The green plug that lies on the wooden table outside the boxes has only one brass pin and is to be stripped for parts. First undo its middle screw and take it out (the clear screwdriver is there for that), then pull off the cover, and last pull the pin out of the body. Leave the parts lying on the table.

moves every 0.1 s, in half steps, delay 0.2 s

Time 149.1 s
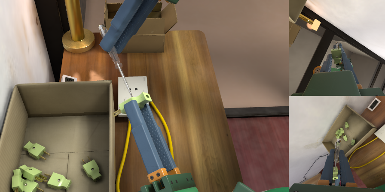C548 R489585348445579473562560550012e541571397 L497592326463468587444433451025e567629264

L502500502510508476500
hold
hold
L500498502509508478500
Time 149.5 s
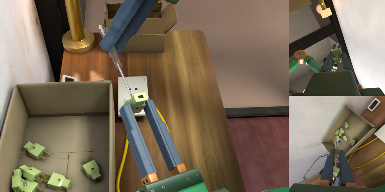C548 R489585348445579473562560551012e541571397 L497592326463467587414477454025e567628262

L500498502517516457500
L502498500520520448500
L502500502520518450500
R500498502 L502500502513512469500
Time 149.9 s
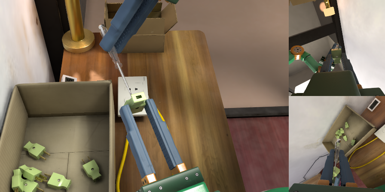C548 R489585348445579473562560550012e541571397 L497592326463467587409493459025e566628261

R499496506 L502498502501502496500
R497496509 L500498500482484541500
R499496506 L500498500467470584500
R501498504 L502498498460464604500
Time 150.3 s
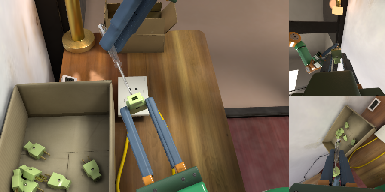C548 R488584349445579473562560550012e541571398 L497592326463468587407513465025e566628260

L502500498458462606500
L502500500456462604500
R500498498 L502500500456462606500
L502500500456462606500
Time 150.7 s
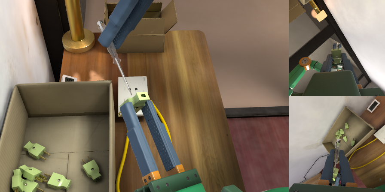C548 R488584350445579473562560550012e541571398 L497592326463467587438439451025e567629265

L500500498456462606500
L502498498456462606500
L502498500456462606500
L502498500458462604500
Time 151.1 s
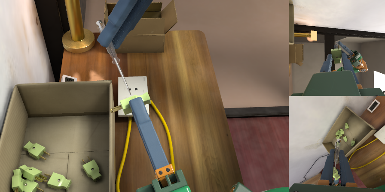C548 R488584350445579473562560550012e541571398 L497592326463467587504406467025e567629267

R504498499 L502500498456462606500
L502500498456462606500
L500500500456462606500
L500500500456462606500
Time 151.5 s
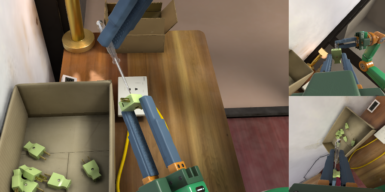C548 R488584350445579473562560550012e541571398 L497592326463468587575434507025e567629270

L502500498456462606500
L502500498458462606500
L502500500457462608500
L502498500456462606500
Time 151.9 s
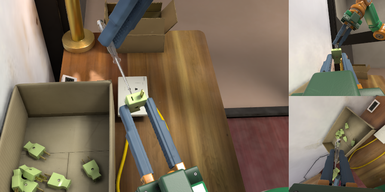C548 R488584350445579473562560550012e541571398 L497592326463468587590511542025e567629271

L502498498458462606500
L502500498458462606500
L502500500459464600500
L502498500474478563500
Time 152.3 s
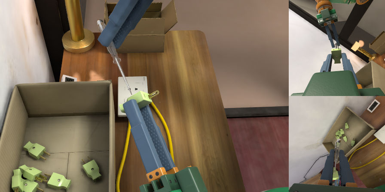C548 R488584350445579473562560550012e541571398 L497592326463468587538580546025e567629273

L502498500492492524500
hold
hold
R505502493 L502500498500500500500
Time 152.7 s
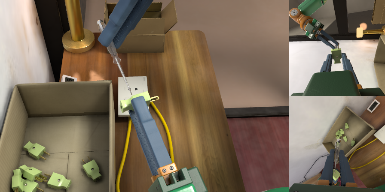C548 R488584350445579473562560550012e541571398 L497592326463468587489595530025e567629274

R508504487 L502500498503502493500
R506504489 L502500498517516457500
R503500493 L502500500533530418500
L500500500540536398500
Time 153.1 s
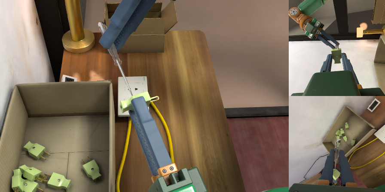C548 R489584348445579473562561550012e541571397 L497592326463468587495594533025e567629273

L502500500544538396500
L502498500544538394500e498500500
L502498502544538394500
L500498500544538394500
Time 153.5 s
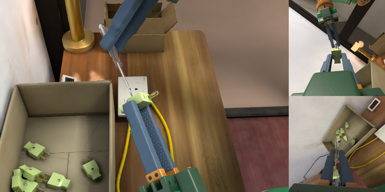C548 R489584348445579473562560550012e541571397 L497592326463467587558566549025e567629272

L500500500544538394500
L502500500542538396500
R502500498 L502500500544540394500
R502500498 L502498500544540394500
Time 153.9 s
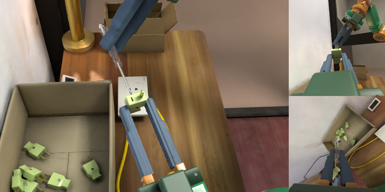C548 R489584348445579473562560550012e541571397 L497592326463467587593488535025e567629272

L502498500544538394500
L502498502544538396500
L502498502544538396500
R502500498 L500500500544538394500
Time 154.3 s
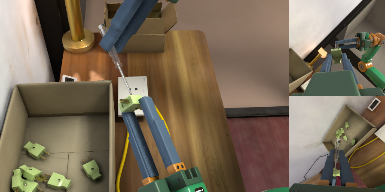C548 R489584348445579473562560550012e541571397 L497592326463468587559419495025e567629269

L500500500542538394500
L502500500544538396500
R504500497 L502498500544538396500
L502498502544540394500
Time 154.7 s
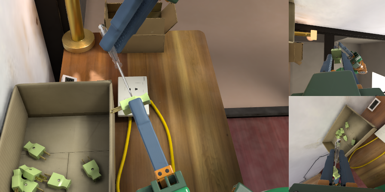C548 R489584348445579473562560550012e541571397 L497592326463468587471415456025e567629266

L500498502544538394500
L500500502544538394500
L502500500541536400500
R500498502 L502500500524522437500
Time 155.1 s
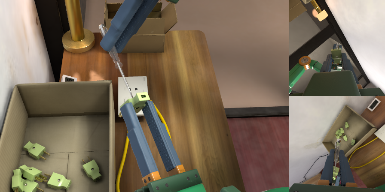C548 R489585348445579473562560550012e541571397 L497592326463467587417469453025e567628263

R499496506 L500498502506506485500
R497496509 L500498500484486541500
R499498506 L502498500467470584500
R501498504 L502500500460462602500
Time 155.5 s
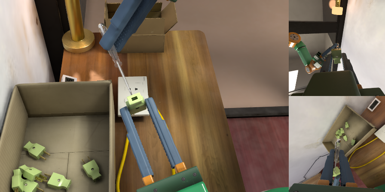C548 R489584349445579473562560550012e541571398 L497592326463468587407517467025e566628260

L502500500456462604500
L502500498456462604500
L502498498456462606500
R500498498 L502498500458464606500
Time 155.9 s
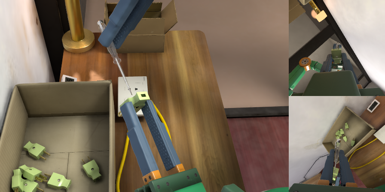C548 R488584350445579473562560550012e541571398 L497592326463467587431447451025e567629264

L502498500458464604500
L500500498456462604500
L502500498456460606500
L502500500456462606500
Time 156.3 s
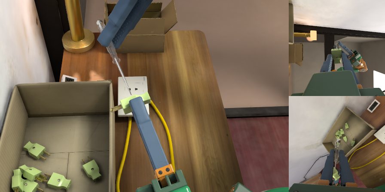C548 R488584350445579473562560550012e541571398 L497592326463467587514406471025e567629268

L502500500456462606500
R504498497 L500500498456462606500
L500500498456462606500
L502498500456462606500
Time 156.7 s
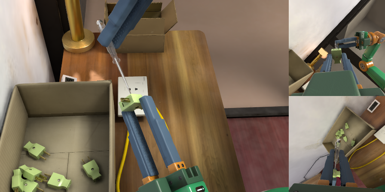C548 R488584350445579473562560550012e541571398 L497592326463467587581443512025e567629270

R502500500 L502498500458462606500
L502500500458462606500
L502500498456462606500
L502500498456462604500
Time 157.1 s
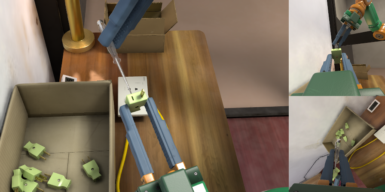C548 R488584350445579473562560550012e541571398 L497592326464467587587523545025e567629272

L502500498458462606500
L502498500458462606500
R502500500 L502498500459464600500
L502500500474478563500
